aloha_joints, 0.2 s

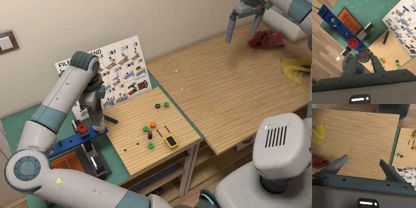R joints 123 40 -108 64 -70 104 -158, 683 -398 348, 0 0 -100, 0 100 0, 128. L joints 119 52 -99 100 110 -100 -73, 572 328 285, 0 0 -100, 85 -52 0, 46. Torso joints 620. Camera -92 431 1123, 57 -30 -76, -44 -90 2
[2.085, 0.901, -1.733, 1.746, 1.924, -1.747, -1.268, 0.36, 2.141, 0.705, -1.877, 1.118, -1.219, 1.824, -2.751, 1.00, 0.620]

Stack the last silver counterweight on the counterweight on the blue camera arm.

[2.085, 0.904, -1.734, 1.743, 1.921, -1.750, -1.269, 0.28, 2.141, 0.706, -1.877, 1.119, -1.220, 1.824, -2.750, 1.00, 0.620]
